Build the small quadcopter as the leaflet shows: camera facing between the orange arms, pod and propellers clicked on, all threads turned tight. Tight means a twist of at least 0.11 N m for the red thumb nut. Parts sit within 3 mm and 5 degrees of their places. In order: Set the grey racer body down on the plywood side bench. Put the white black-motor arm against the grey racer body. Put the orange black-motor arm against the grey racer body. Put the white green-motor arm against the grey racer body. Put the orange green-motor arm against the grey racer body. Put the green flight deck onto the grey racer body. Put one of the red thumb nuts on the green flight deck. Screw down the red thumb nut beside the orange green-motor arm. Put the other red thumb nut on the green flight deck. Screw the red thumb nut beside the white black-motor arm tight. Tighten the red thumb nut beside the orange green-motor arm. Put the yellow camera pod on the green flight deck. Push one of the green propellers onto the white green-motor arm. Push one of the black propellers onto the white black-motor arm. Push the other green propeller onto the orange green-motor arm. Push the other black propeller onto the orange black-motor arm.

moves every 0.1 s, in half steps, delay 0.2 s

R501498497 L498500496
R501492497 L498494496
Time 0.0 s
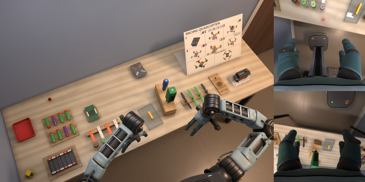C561 R581802370500600500419500442112t519434631i519566631m481566631r481434631e650777351 L499802349500600500581500558112t519566631i519434631m481434631r481566631e456765289

R498478496e500478500 L498480496e501482502
R498462496e500458500 L501460497e501462502
R498448496e500446500 L501448497e501448502
R500448496e500448500 L500448496e501448502
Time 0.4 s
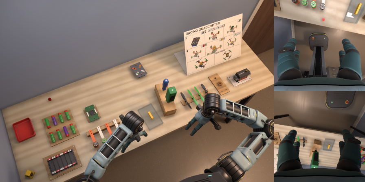C561 R581798370500600500419500442112t519434631i519566631m481566631r481434631e649774352 L499798349500600500581500558112t519566631i519434631m481434631r481566631e456763289

R501458497e500458500 L500460496e500460500
hold
hold
hold
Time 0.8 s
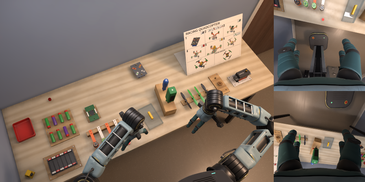C561 R582792370500600500419500442112t519434631i519566631m481566631r481434631e649767352 L499792349500600500581500558112t519566631i519434631m481434631r481566631e456755289

hold
hold
B501500500
L498498496 B506498498
B514495495
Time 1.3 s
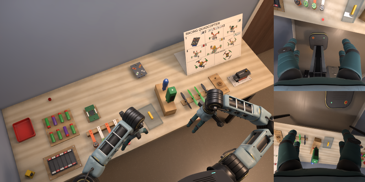C561 R582792370500600500419500442112t519434631i519566631m481566631r481434631e649766352 L499792349500600500581500558112t519566631i519434631m481434631r481566631e456755289

B523492492
B532490490
B540487487
B546485485
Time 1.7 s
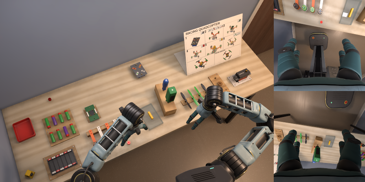C561 R581792377500600500418500443112t519434631i519566631m481566631r481434631e649766358 L499791359500600500582500557112t519566631i519434631m481434631r481566631e454755299

B551483483
B555482482
B557481481
B558481480
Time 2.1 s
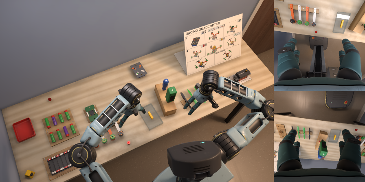C561 R580792397500600500415500447112t519434631i519566631m481566631r481434631e647766375 L497792383500600500585500553112t519566631i519434631m481434631r481566631e450755325

B558481480
B556481481
B552482483
R499498494 B547484485
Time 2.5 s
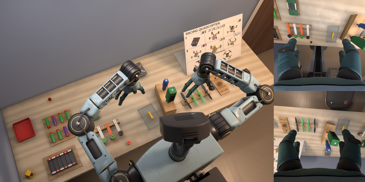C561 R581792423500600500412500453112t519434631i519566631m481566631r481434631e646767394 L497792414500600500588500547112t519566631i519434631m481434631r481566631e446755355

B542487486
B535489488
B526492491
B517494495
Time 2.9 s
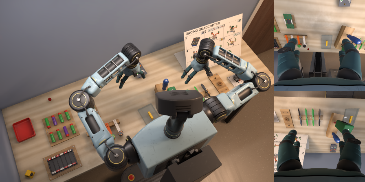C561 R582792439500600500410500456112t519434631i519566631m481566631r481434631e646767408 L498792433500600500590500544112t519566631i519434631m481434631r481566631e445755378

hold
hold
hold
hold
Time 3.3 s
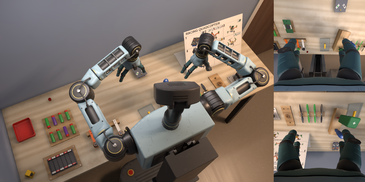C561 R582792442500600500410500457112t519434631i519566631m481566631r481434631e646767412 L498792436500600500590500543112t519566631i519434631m481434631r481566631e445755383

hold
hold
hold
hold
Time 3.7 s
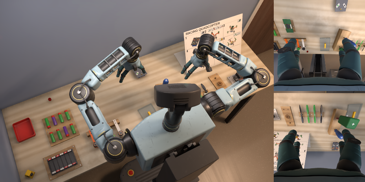C561 R582792441500600500410500457112t519434631i519566631m481566631r481434631e646766412 L498792436500600500590500543112t519566631i519434631m481434631r481566631e445755383

hold
hold
R498502501499502503500
R495506509494504507500
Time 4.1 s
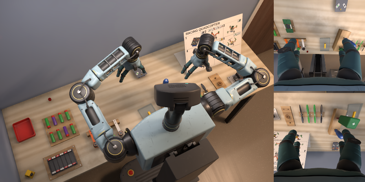C561 R582792441500600500410500457112t519434631i519566631m481566631r481434631e646766412 L498792435500600500590500543112t519566631i519434631m481434631r481566631e445755383

R490512517491508515500e495524504
R484518524487512521500e491536508
R475526533482514529500e489552509
R463536542477514534500e479558518
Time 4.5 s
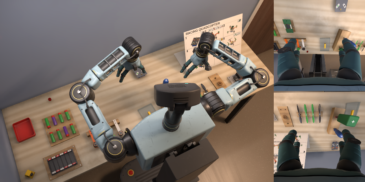C561 R581794445491599494408490462112t519434631i519566631m481566631r481434631e646770412 L498792436500600500590500543112t519566631i519434631m481434631r481566631e445755383

R449546548474514537500e469568524
R431554551473512538500e453570537
R409562552470510537500e439574546
R387568550468504533500e422566557
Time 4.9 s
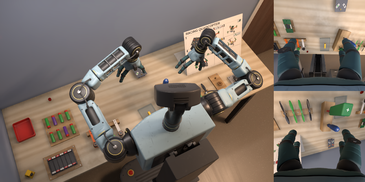C561 R572802453470593480410465472112t519434631i519566631m481566631r481434631e641780416 L498792436500600500590500543112t519566631i519434631m481434631r481566631e445755383

R365572545470498526500e405556567
R348572536475494517500e392536574
R336570529483490507500e381514577
R336566522492486497500e374492576
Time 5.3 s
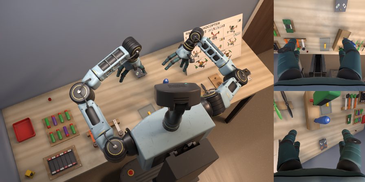C561 R549814460458583463417448480112t519434631i519566631m481566631r481434631e627790427 L498792436500600500590500543112t519566631i519434631m481434631r481566631e445755383

R345560518502484488500e369470571
R363554519513484479500e371450564
R384544530523486473500e376436551
R410532543532488469500e382428539
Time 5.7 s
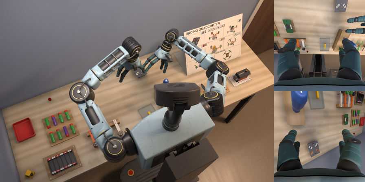C561 R527824463465584458416452473112t519434631i519566631m481566631r481434631e605787439 L498792436500600500590500543112t519566631i519434631m481434631r481566631e445755383

R435516556541492468500e393418530
R455502567545494468500e406416518
R473486575546498470500e419422508
R486474575543500473500e431428501
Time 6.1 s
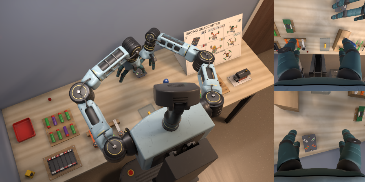C561 R514829472484595474412475461112t519434631i519566631m481566631r481434631e587774444 L498792436500600500590500543112t519566631i519434631m481434631r481566631e445755383

R494468568537500480500e447440499
R499470555530500485500e461454495
R502476536522500491500
hold
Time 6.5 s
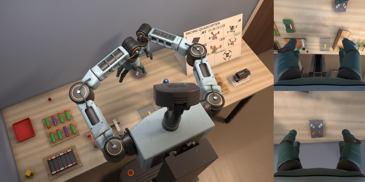C561 R513825485498600495410496457112t519434631i519566631m481566631r481434631e577764445 L498792436500600500590500543112t519566631i519434631m481434631r481566631e445755383

hold
R500498500
hold
hold
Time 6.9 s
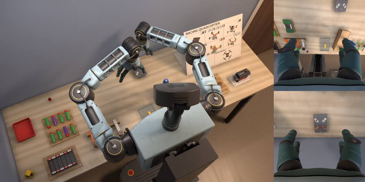C561 R513823488500600500410500457112t519434631i519566631m481566631r481434631e577762444 L498792436500600500590500543112t519566631i519434631m481434631r481566631e445755383

hold
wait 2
R501498493
hold
hold
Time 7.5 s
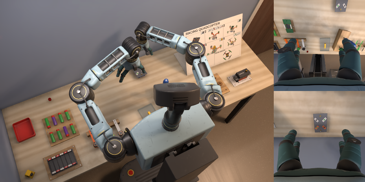C561 R513823487500600500410500457112t519434631i519566631m481566631r481434631e576762444 L498792436500600500590500543112t519566631i519434631m481434631r481566631e445755383

hold
hold
R500522496t500511500i500490500m500490500r500510500
R500546496499502498500t500512500i500488500m500488500r500512500
R502572495t500511500i500489500m500489500r500511500
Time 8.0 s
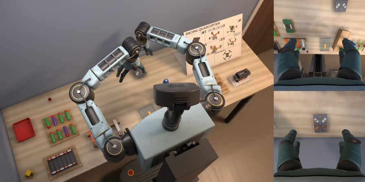C561 R513825487500600500410500457106t519439632i519562632m481562632r481438632e577762444 L498792436500600500590500543112t519566631i519434631m481434631r481566631e445755383

R501586497t500503500i500494501m500494501r500506501
R501592497t500521501i500468500m500468500r500532500
R501590497t500505501i500492501m500492501r500508501
R501574497t500523499i500465497m500465497r500535497
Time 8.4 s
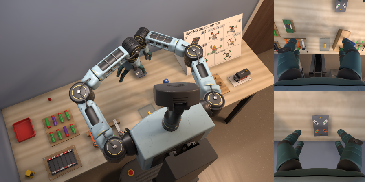C561 R513837487501600499409500458085t519449632i519550633m481550633r481450633e575768444 L498792436500600500590500543112t519566631i519434631m481434631r481566631e445755383

R501554497t500492499i500512498m500512498r500488498
R500530496
Rt500486499
hold
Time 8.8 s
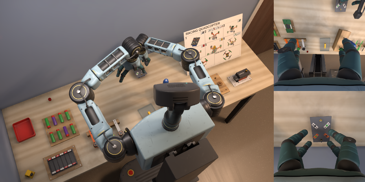C561 R513848487501600499409500458068t519455632i519540633m481540633r481460633e573774443 L498792436500600500590500543112t519566631i519434631m481434631r481566631e445755383

hold
hold
R494522496501496502500
R490544496501492502500
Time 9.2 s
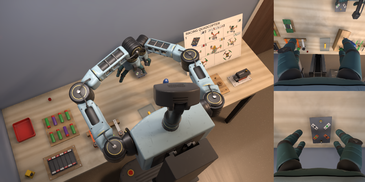C561 R513848487501600500409500458085t519449631i519550631m481550631r481450631e573774443 L498792436500600500590500543112t519566631i519434631m481434631r481566631e445755383

R490560496501492502500i500501500m500501500r500499500
R494558496
R498546496
R500534496
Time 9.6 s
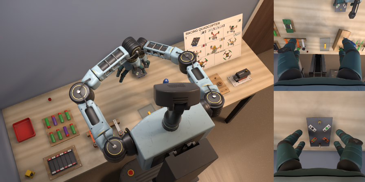C561 R511858487500600500411500454086t519449631i519551631m481551631r481449631e569778441 L498792436500600500590500543112t519566631i519434631m481434631r481566631e445755383

R500520496
hold
hold
hold
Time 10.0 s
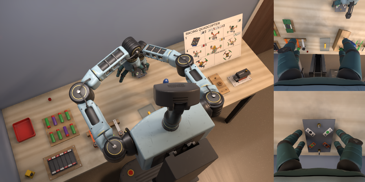C561 R511861487500600500411500454086t519449631i519551631m481551631r481449631e567781440 L498792436500600500590500543112t519566631i519434631m481434631r481566631e445755383

Rt500504500i500496500m500496500r500504500
hold
Rt500504500i500496500m500496500r500504500
Rt500504500i500496500m500496500r500504500
Rt500504500i500496500m500496500r500504500
Rt500504500i500496500m500496500r500504500
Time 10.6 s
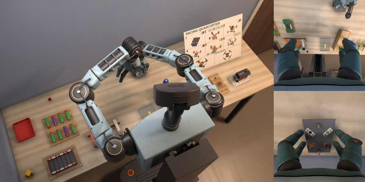C561 R511861487500600500411500454077t519453631i519547631m481547631r481453631e567781440 L498792436500600500590500543112t519566631i519434631m481434631r481566631e445755383

Rt500505500i500496500m500496500r500504500
Rt500505500i500496500m500496500r500504500
Rt500499500i500496500m500496500r500504500
Rt500500499i500499500m500499500r500500499
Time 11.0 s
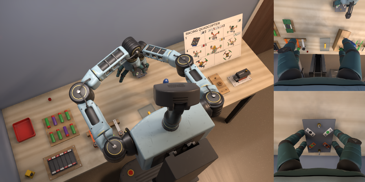C561 R511861487500600500411500455070t519458631i519543631m481543631r481457631e567781440 L498792436500600500590500543112t519566631i519434631m481434631r481566631e445755383

Rt500505500i500492500m500492500r500508500
Rt500512499i500484499m500484499r500516499
Rt500516499i500478498m500478498r500522498
hold
hold
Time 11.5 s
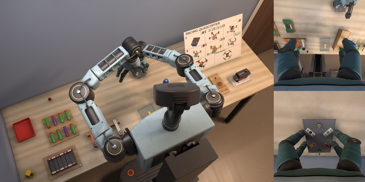C561 R511862487500600500411500455066t519459631i519542631m481541631r481459631e567781440 L498792436500600500590500543112t519566631i519434631m481434631r481566631e445755383

Rt500513499i500479497m500479497
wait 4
R503494497
hold
hold
R501496497
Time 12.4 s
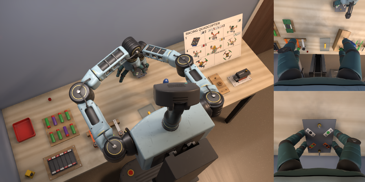C561 R511861487500600500411500455065t519459631i519541631m481541631r481459631e567781440 L498792436500600500590500543112t519566631i519434631m481434631r481566631e445755383

hold
hold
hold
R498474490 L478502485t500488500i500512500m500512500r500488500e481490486
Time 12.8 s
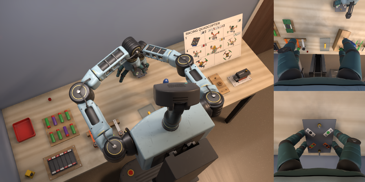C561 R511861487500600500411500454065t519459631i519541631m481541631r481459631e567781440 L498792436500600500590500543112t519566631i519434631m481434631r481566631e445755383

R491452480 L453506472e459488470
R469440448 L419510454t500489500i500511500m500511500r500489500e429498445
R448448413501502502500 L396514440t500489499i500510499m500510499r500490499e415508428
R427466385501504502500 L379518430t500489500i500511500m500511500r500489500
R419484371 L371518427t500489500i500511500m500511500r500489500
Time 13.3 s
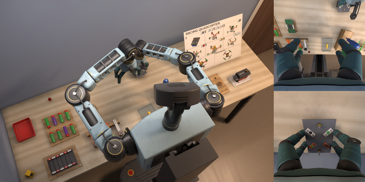C561 R507854481499600500411500455065t519459631i519541631m481541631r481459631e571776442 L487793430500600500590500543090t519553631i519447631m481447631r481553631e435754376

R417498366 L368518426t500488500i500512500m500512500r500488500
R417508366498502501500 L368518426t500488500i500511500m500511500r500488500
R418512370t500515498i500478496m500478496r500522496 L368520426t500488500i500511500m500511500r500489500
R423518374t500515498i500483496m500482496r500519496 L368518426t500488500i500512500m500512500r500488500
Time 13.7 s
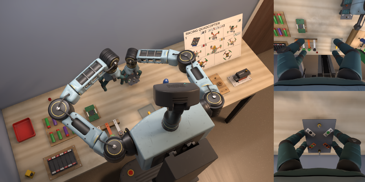C561 R495852462499600501410500456049t519466630i519532631m481532631r481467631e565775441 L468796420500600501590499543066t519540631i519458631m481458631r481542631e421758358

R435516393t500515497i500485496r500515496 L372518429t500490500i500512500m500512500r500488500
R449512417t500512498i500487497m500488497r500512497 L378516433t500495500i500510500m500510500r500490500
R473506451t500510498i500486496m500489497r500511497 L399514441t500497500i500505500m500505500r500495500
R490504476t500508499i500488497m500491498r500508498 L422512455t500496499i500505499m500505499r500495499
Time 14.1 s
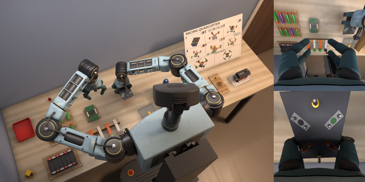C561 R481855441499600501410499457015t519483628i519514627m481512627r481489626e555778436 L443800406501600500590499543038t519526631i519472631m481472631r481528631e413761338

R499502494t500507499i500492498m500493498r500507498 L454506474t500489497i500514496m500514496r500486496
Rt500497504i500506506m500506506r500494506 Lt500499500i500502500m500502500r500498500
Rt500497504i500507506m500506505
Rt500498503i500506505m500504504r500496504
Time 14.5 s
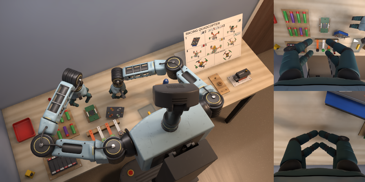C561 R479856438499600501410499457000t519491627i519504625m481506626r481493626e554778435 L433801401500600500590499543023t519519630i519480630m481480630r481520630e412762329

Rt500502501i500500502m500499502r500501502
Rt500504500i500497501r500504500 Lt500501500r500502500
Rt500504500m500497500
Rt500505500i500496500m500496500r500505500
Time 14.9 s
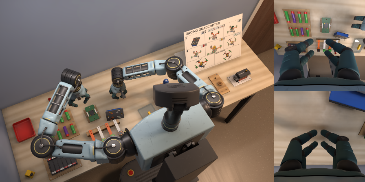C561 R479856438499600500410499457005t519489631i519510631m481510631r481489631e554778435 L433802401500600500590500543030t519523631i519477631m481477631r481523631e412762329

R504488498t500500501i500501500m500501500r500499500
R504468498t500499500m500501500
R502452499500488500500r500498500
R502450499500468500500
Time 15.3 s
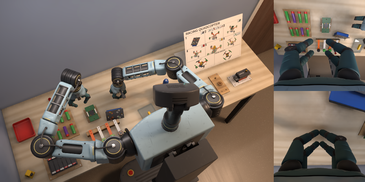C561 R479855438499600500410499457000t519492631i519508631m481508631r481492631e554777435 L433802401500600500590500543031t519524631i519477631m481477631r481524631e412762329

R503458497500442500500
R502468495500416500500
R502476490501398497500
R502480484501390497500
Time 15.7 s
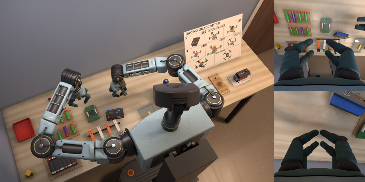C561 R479847438498600500425499434002t519491631i519509631m481509631r481491631e555774436 L433802401500600500590500543031t519524631i519477631m481477631r481524631e412762329

R499482472501388497500
R499482457500392500500
R496482434500402500500
R494486409500418500500
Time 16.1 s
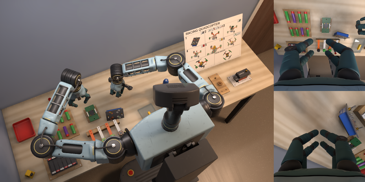C561 R479845435500600500471500404002t519491631i519509631m481509631r481491631e554772436 L433802401500600500590500543031t519524631i519477631m481477631r481524631e412762329

R491490387500440500500
R492496373500464500500
R492500379500482500500
R494502398
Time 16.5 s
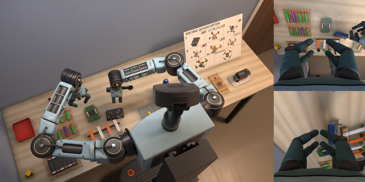C561 R477842420500600500517500401002t519491631i519509631m481509631r481491631e550771434 L433802401500600500590500543031t519524631i519477631m481477631r481524631e412762329

R496502430
R499502461
R502500484
hold
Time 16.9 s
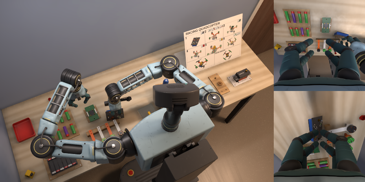C561 R476843404500600501522500402002t519491631i519509631m481509631r481491631e546771431 L433802401500600500590500543031t519524631i519477631m481477631r481524631e412762329

hold
hold
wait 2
R503500501
R503502503
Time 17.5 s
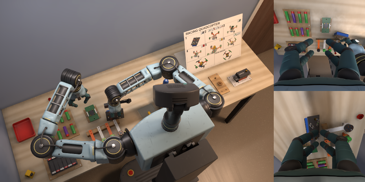C561 R476843403500600500522500402002t519491631i519509631m481509631r481491631e546772430 L433802401500600500590500543031t519524631i519477631m481477631r481524631e412762329

hold
hold
hold
R504518498
R504536498
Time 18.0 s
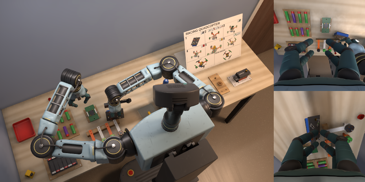C561 R476843403500600500522500402002t519491631i519509631m481509631r481491631e546772431 L433802401500600500590500543031t519524631i519477631m481477631r481524631e412762329

R504548498
R502548499
R501536502
R501524506
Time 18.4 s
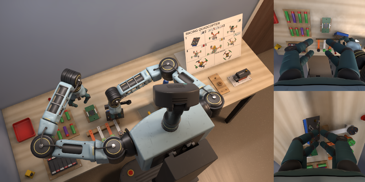C561 R476851403500600500522500402002t519491631i519509631m481509631r481491631e545775430 L433802401500600500590500543031t519524631i519477631m481477631r481524631e412762329

R501510513
R499504518
R498500520
R497500519
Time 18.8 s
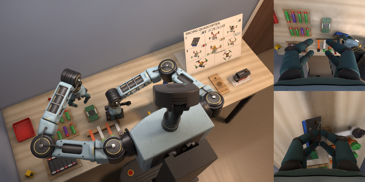C561 R476853405500600500522500402002t519491631i519509631m481509631r481491631e545777429 L433801401500600500590500543031t519524631i519477631m481477631r481524631e412762329

R498498516
R499498513
R499498513
R499498513
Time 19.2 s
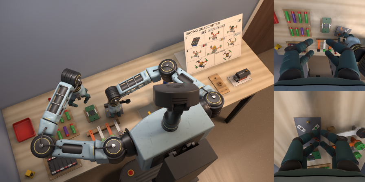C561 R475853408500600500522500402002t519491631i519509631m481509631r481491631e545777429 L433802401500600500590500543031t519524631i519477631m481477631r481524631e412762329

R499494509
R502486506
R503470501
R504458498
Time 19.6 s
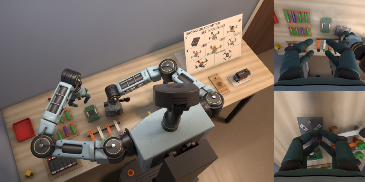C561 R474853410500600500522500402002t519491631i519509631m481509631r481491631e546776430 L433802401500600500590500543031t519524631i519477631m481477631r481524631e412762329

R504464498
hold
hold
hold
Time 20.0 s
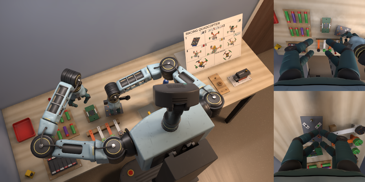C561 R474847410500600500521500402002t519491631i519509631m481509631r481491631e546774431 L433802401500600500590500543031t519524631i519477631m481477631r481524631e412762329

hold
R503500501t500487500i500512500m500512500r500488500
R502502504t500475500i500524500m500524500r500476500
R501506506t500466500i500535500m500535500r500465500
R501508506t500469500i500532500m500533500r500467500
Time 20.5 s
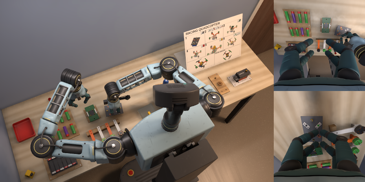C561 R474847410500600500522500402012t519485631i519514631m481514631r481487631e546774431 L433802401500600500590500543031t519524631i519477631m481477631r481524631e412762329

R499508509
R500508511i500512499
R499510513
R499510513
